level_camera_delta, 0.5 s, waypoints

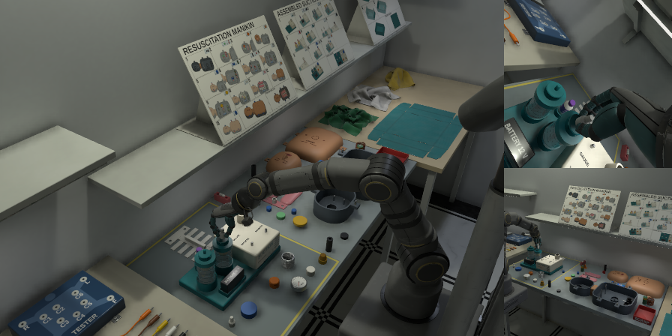R -88 852 960, -5 100 0, -93 -4 35, 11, tips 13 27 104, 20 50 105, 5 52 105. Base. Camera 1018, 0 55 84, 100 0 0

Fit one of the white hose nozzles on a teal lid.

R500505500500500500512t500494500i500509500m500507500 B500500500
